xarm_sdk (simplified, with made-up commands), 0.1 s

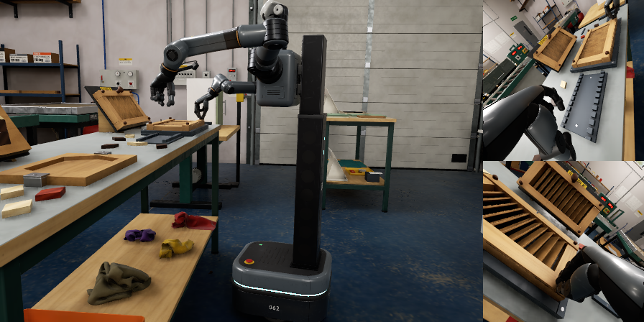R 518 -202 917, 0 0 -100, 98 19 0, 0, tips 17 41 123, 24 51 125, 6 50 124, -13 41 65. L 400 478 996, 0 0 -100, -87 50 0, 26, tips 17 -17 108, 27 -75 109, 6 -43 74, -13 -41 66. Base. Camera -316 1897 1051, 27 -95 -17, -96 -28 2
right.set_servo_cartesian([517.7, -201.6, 917.0, 179.8, 0.0, 101.0])
right.set_gripper_position(0)
right.move_thumb(16.8, 41.0, 123.3)
right.move_index(23.9, 51.4, 124.8)
right.move_middle(5.6, 50.3, 123.7)
right.move_ring(-13.2, 40.7, 65.2)
left.set_servo_cartesian([400.4, 478.1, 995.6, -179.9, 0.2, -120.0])
left.set_gripper_position(227)
left.move_thumb(17.0, -17.3, 108.1)
left.move_index(26.6, -75.4, 109.4)
left.move_middle(5.6, -43.5, 74.4)
left.move_ring(-13.2, -40.7, 66.1)
base.move(0.0, 0.0, 0.0)

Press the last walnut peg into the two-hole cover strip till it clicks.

right.set_servo_cartesian([516.3, -201.8, 909.4, 180.1, 0.0, 101.0])
right.move_thumb(17.8, 47.1, 121.8)
right.move_index(23.9, 47.2, 123.4)
right.move_middle(5.6, 48.4, 123.2)
right.move_ring(-13.2, 40.6, 62.3)
left.set_servo_cartesian([400.5, 478.0, 995.4, -179.9, 0.2, -120.0])
left.move_thumb(17.4, -16.6, 108.1)
left.move_index(26.9, -75.4, 109.3)
left.move_middle(5.6, -43.4, 74.4)
left.move_ring(-13.3, -40.8, 65.7)
